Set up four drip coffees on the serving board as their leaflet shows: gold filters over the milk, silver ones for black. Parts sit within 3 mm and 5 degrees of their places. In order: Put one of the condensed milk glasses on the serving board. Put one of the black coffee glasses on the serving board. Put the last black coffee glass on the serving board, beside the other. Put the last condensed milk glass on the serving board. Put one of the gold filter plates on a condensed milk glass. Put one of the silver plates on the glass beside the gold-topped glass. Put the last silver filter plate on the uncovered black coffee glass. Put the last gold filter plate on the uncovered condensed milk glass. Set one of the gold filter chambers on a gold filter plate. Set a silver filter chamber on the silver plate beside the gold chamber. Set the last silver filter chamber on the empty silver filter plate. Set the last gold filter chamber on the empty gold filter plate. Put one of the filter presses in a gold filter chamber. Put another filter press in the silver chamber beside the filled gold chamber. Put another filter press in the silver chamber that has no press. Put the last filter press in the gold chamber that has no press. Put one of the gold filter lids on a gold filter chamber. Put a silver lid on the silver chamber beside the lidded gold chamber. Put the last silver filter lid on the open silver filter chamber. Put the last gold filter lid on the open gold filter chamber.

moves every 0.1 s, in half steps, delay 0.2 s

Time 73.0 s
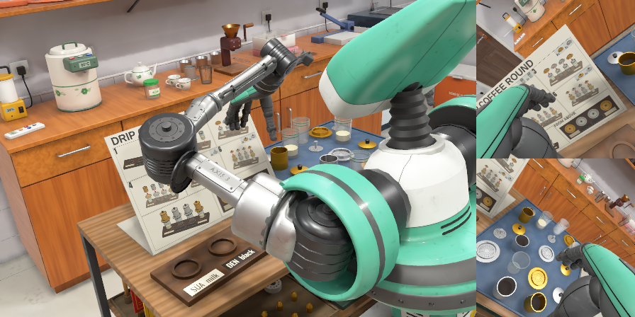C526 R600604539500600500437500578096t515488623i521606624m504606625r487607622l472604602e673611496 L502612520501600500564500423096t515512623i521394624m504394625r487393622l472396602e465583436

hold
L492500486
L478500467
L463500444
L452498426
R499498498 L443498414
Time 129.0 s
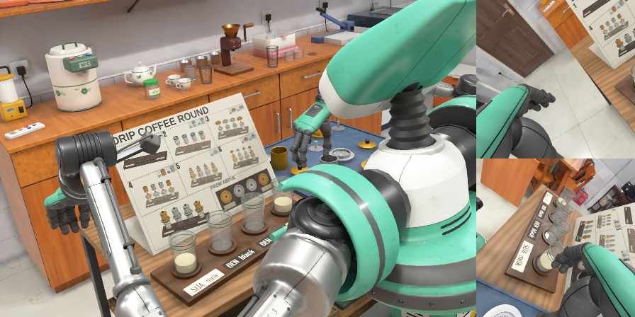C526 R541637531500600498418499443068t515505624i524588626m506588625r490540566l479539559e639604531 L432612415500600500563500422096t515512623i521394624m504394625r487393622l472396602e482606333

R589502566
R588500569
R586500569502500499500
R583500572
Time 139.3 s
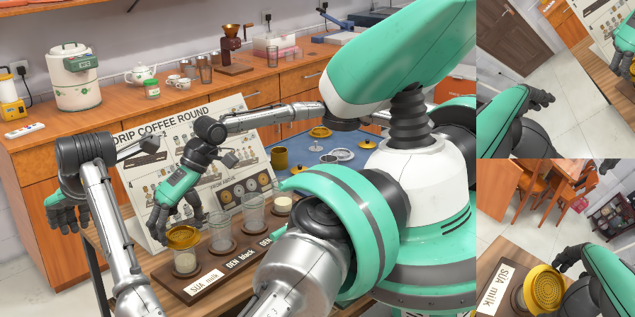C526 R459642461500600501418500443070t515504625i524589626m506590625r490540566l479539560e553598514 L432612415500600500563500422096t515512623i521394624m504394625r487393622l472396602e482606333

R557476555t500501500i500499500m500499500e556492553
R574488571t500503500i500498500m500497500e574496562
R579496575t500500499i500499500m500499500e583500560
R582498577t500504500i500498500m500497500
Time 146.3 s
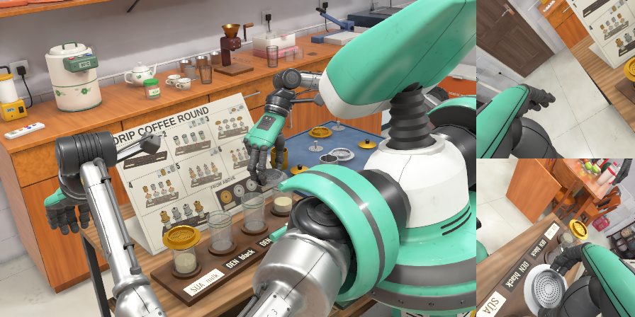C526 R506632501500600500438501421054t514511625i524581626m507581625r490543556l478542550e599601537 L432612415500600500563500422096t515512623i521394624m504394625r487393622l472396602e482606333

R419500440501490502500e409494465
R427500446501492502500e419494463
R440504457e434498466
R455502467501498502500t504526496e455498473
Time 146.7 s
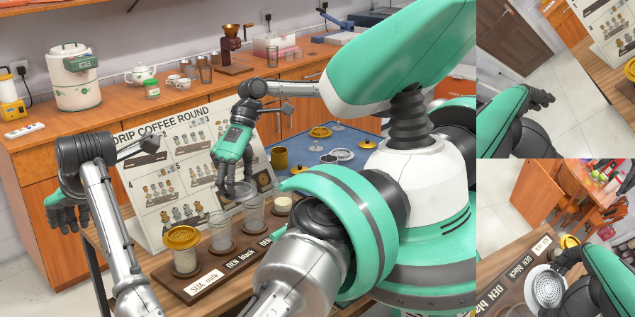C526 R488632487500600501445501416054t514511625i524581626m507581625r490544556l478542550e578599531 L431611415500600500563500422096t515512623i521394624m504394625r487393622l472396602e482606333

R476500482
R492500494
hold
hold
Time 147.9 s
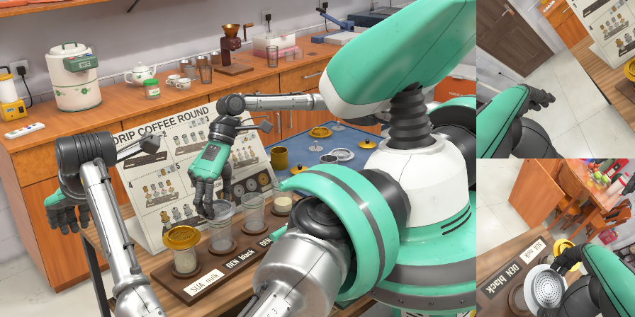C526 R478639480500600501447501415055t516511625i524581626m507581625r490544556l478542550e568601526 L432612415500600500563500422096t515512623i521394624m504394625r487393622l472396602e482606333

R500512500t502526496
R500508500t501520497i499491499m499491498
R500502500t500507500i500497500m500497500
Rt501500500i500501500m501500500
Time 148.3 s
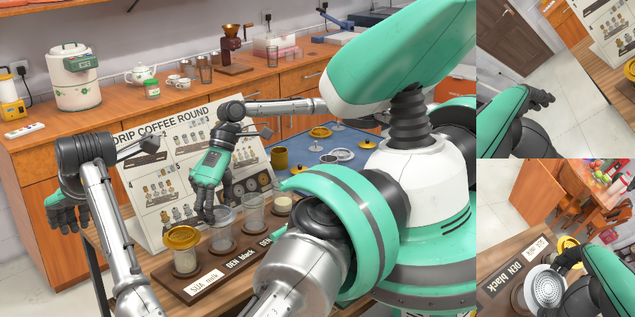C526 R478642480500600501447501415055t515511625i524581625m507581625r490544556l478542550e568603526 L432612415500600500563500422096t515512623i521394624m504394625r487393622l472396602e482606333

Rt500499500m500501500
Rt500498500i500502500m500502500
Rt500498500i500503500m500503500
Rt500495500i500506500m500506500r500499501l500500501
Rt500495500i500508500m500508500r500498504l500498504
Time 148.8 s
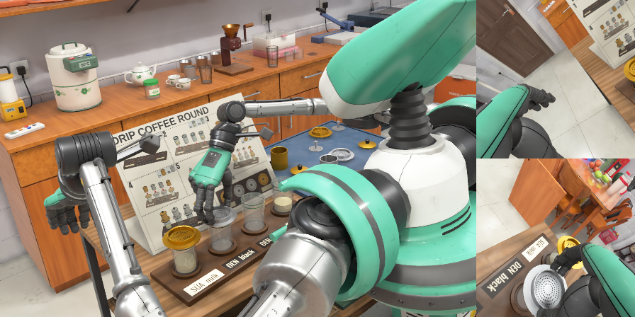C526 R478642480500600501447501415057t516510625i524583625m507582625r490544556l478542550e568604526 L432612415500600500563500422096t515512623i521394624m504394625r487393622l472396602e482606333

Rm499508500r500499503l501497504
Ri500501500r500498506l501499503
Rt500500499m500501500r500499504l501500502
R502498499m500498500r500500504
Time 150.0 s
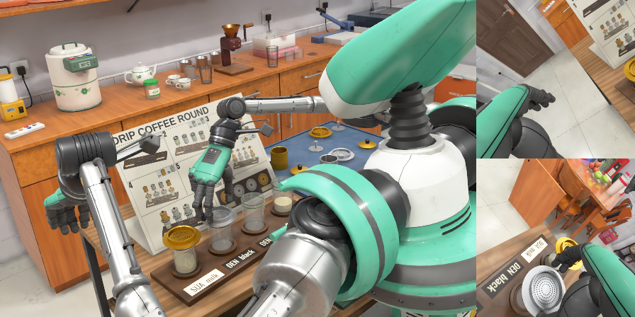C526 R478639480500600501447501415070t515505624i524590626m506589625r490541566l478540559e568603526 L432612415500600500563500422096t515512623i521394624m504394625r487393622l472396602e482606333

R565446561498514501500e572480536
R578464571498516501500e587492538
R584482576499518498500e599500534
R584490578499520498500e601504528
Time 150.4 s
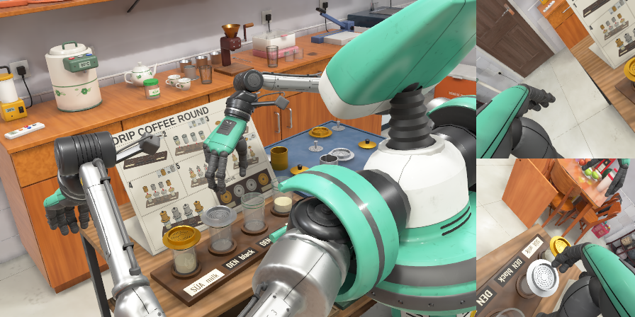C526 R488627490499600501440500420069t515505624i524589626m506589625r490540566l479539560e578596531 L432612415500600500563500422096t515512623i521394624m504394625r487393622l472396602e482606333

R584496578499522498500e605506520
R584500578499522498500e605506512
R582500579499524498500
R581500581499524498500
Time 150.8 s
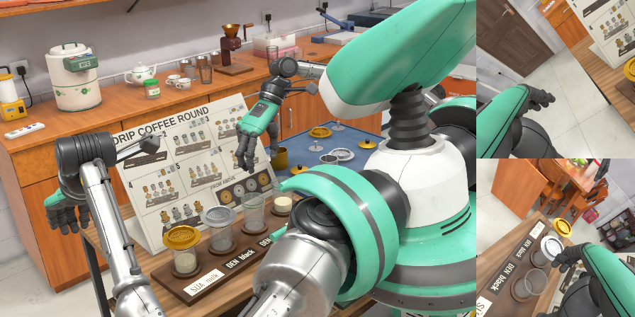C526 R506625506499600501428500430069t515505624i524589626m506589625r490540566l479539560e599597537 L432612415500600500563500422096t515512623i521394624m504394625r487393622l472396602e482606333

R580500584499526498500
R580500584500526500500
R578500584500526500500e584504481
R576500585499526498500e575498477
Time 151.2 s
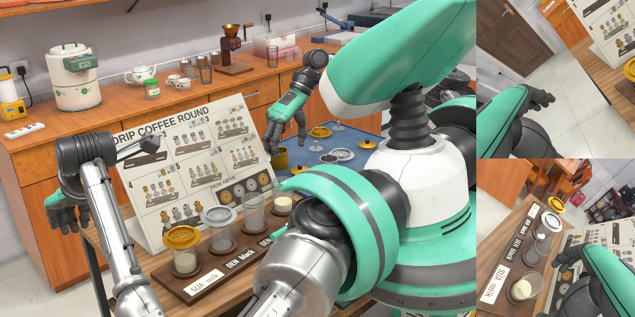C526 R523625523499600500417500445069t515505624i524589626m506589625r490540566l479539560e620599536 L432612415500600500563500422096t515512623i521394624m504394625r487393622l472396602e482606333

R572500588499526498500
R571498588500526500500
R571502590502526499500
R568500593501526498500
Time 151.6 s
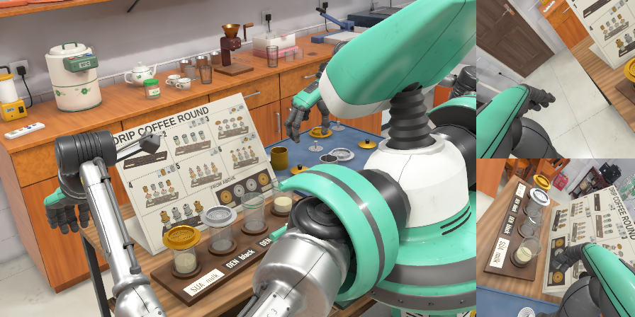C526 R539625541499600500408499462069t515505624i524589626m506589625r490540566l479539560e636600532 L432611415500600500563500422096t515512623i521394624m504394625r487393622l472396602e482606333

R563500597499526498500
R559500598500526500500
R555500599502526499500
R551502600502524499500
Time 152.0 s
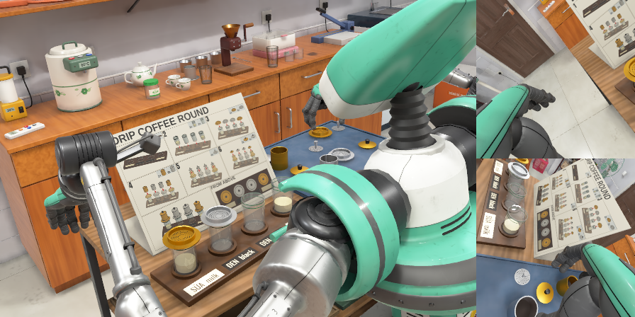C526 R553625561499600500402499480069t515505624i524589626m506589625r490540566l479539560e644601528 L432612415500600500563500422096t515512623i521394624m504394625r487393622l472396602e482606333

R545516600502522499500e490494507
R539534595500520500500
R530562577502520499500
R522588556502518499500
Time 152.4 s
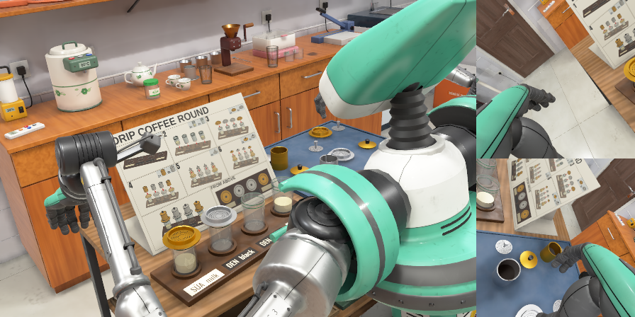C526 R563627582499600500400499497069t515505624i524589626m506589625r490540566l479539560e644601528 L432612415500600500563500422096t515512623i521394624m504394625r487393622l472396602e482606333

R514596534502516499500
R509592518502514499500
R504578507502510499500
R501558504502506499500
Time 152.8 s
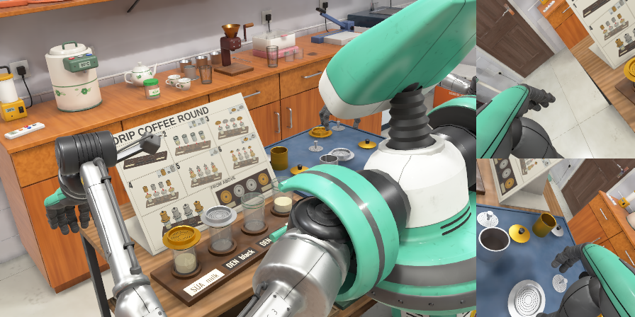C526 R567645593500600500400499510069t515505624i524589626m506589625r490540566l479539560e644604528 L432612415500600500563500422096t515512623i521394624m504394625r487393622l472396602e482606333

R498530501
R500510500
hold
hold
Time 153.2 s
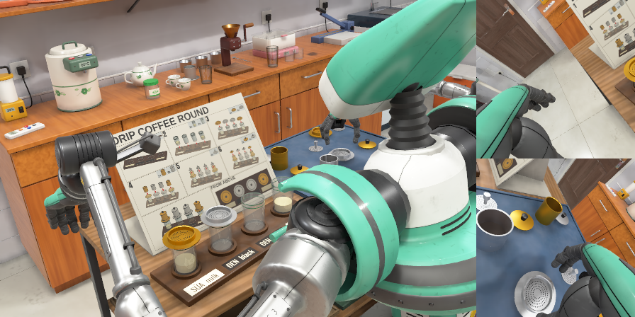C526 R568655593500600501401500513069t515505624i524589626m506589625r490540566l479539560e645607527 L432612415500600500563500422096t515512623i521394624m504394625r487393622l472396602e482606333

R499514498
R499530498t500501500i500499500m500498500
R499536498
R500530500t500504500i500498500m500498500
R500524500i500499500
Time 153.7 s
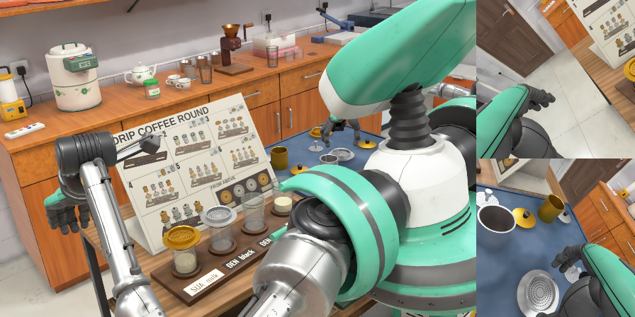C526 R568658593500600501401500513069t515505624i524589626m506589625r490540566l479539560e645607527 L432612415500600500563500422096t515512623i521394624m504394625r487393622l472396602e482606333

R500516500t500510500i499496500m500496500r500501498l500501498
R499512498t499502500i500497500m500497500r500500499l500501500
R500508500t500508500i500496500m500496500r500500499l500500499
R500504500t500497500i500499500m500499500r500500501l500500501
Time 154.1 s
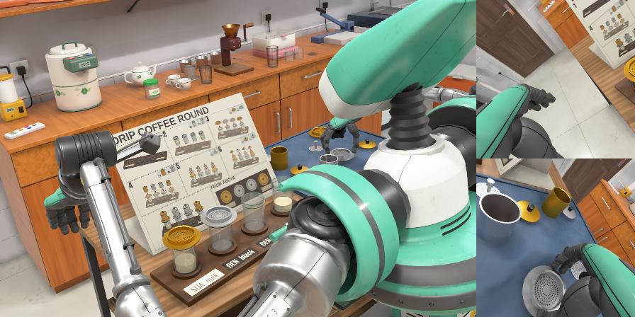C526 R568664593500600501401500513061t516510624i524586626m506586625r490540566l479539559e645608527 L432612415500600500563500422096t515512623i521394624m504394625r487393622l472396602e482606333

R500504500
Rt500499500i500498500
Ri500495500
hold
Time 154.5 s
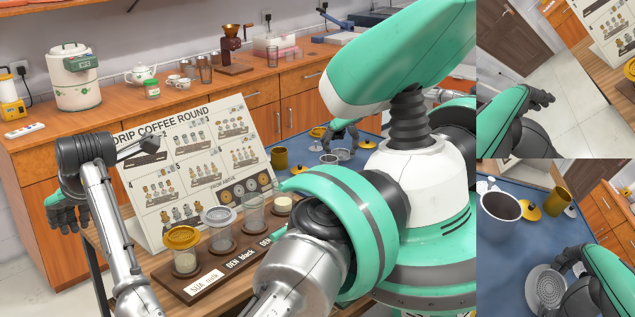C526 R568665593500600501401499513058t515511624i524584626m506584625r490540566l478539560e644609527 L432612415500600500563500422096t515512623i521394624m504394625r487393622l472396602e482606333

Ri500499500
Rt500509500i499497500m500496500r500500499l500500499
Rt501518498i499492499m500492499r500500497l500500497
Rt501525496i499488499m500489498l501500497
Rr500500497
Rt502526496i499488499m500488498r500500497l501501498
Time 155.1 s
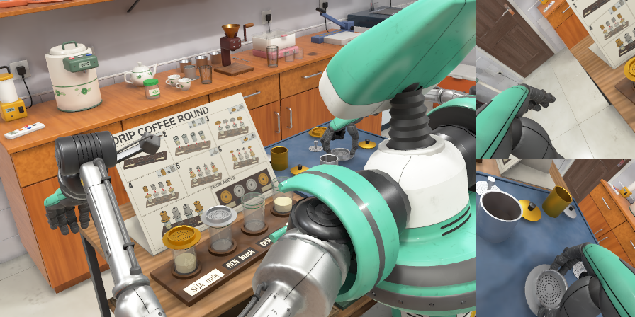C526 R568665593499600501401499513056t515511624i524583625m506582625r490540565l478540558e644609527 L432612414500600500563500422096t515512623i521394624m504394625r487393622l472396602e482606333

Rr500500497l501500498
Rr500500497l500500498
R502500499r500500497l500500498
R502478499
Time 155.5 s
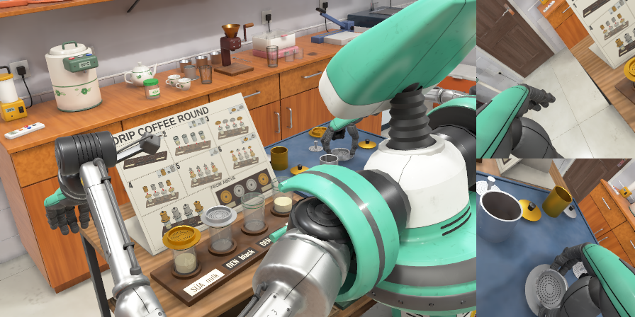C526 R568665593499600501401499513055t514512625i524582625m506582625r490540561l479540555e644609527 L432612415500600500563500422096t515512623i521394624m504394625r487393622l472396602e482606333

R499452498500496500500t503525496r500501498l500501498
R491422490500492500500e500478500
R484410480498488501500
R473406464498484501500r499501499l500501499
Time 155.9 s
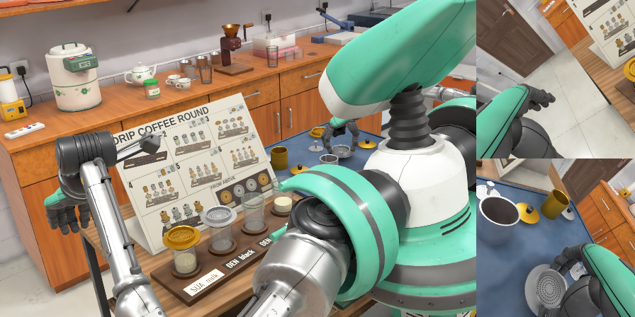C526 R568660593500600501401499512055t514512625i524582625m506582625r490540558l479540553e645608527 L432612415500600500563500422096t515512623i521394624m504394625r487393622l472396602e482606333

R463416448499480498500
R450430433500478500500
R443446423500476500500t503526496r500501499l500500499
R439464415498476501500
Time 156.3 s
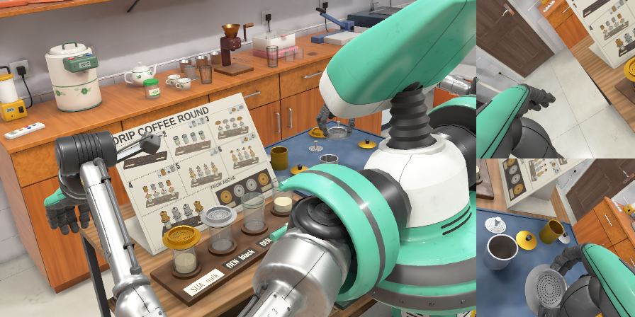C526 R563642586500600501400500501055t514512625i524582625m506582625r490542557l478542552e644604528 L432612415500600500563500422096t515512623i521394624m504394625r487393622l472396602e482606333

R434476413498474501500
R433488411498472499500e473492514
R433494411500472500500
R433496411500472500500
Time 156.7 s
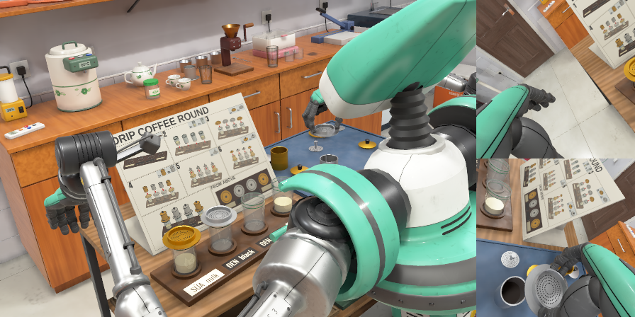C526 R550633569499600501401499484055t515512625i524582625m506582625r490542556l478542551e641603529 L432612415500600500563500422096t515512623i521394624m504394625r487393622l472396602e482606333

R433498411498472501500
R433500411498472501500
R433500409498472501500e449496517
R435500408500472500500e444494516
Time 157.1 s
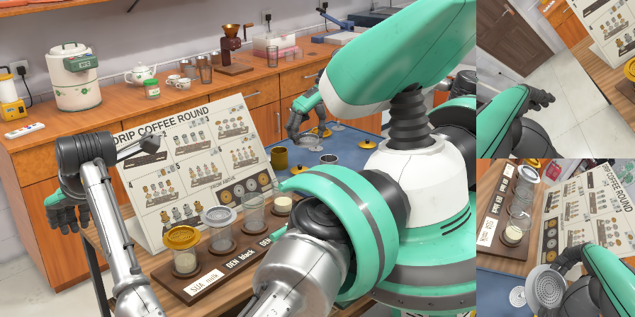C526 R536632550500600501407500464055t515512625i524582625m506582625r490542556l478542551e634602533 L432612415500600500563500422096t515512623i521394624m504394625r487393622l472396602e482606333

R435500410500472500500e435496514
R433500411498474501500e429498512
R433498411499476502500t504526495m499489498r500501500e426496508
R433500411501478502500e423498505
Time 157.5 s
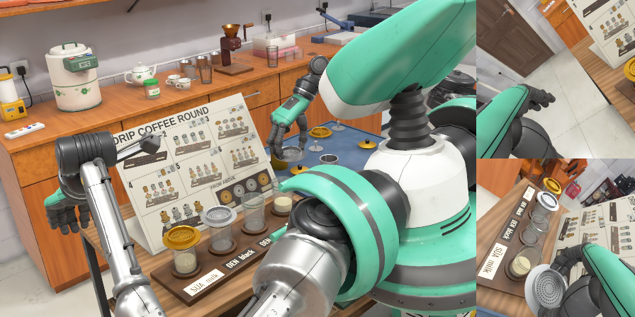C526 R522632531500600501416501445055t515512625i524582625m506582625r490542556l478542551e622602536 L432612415500600500563500422096t515512623i521394624m504394625r487393622l472396602e482606333

R435500410500478500500e421498501
R439500415500482500500e422496497
R443500425498486501500e429496493
R455500438499490502500e442496492
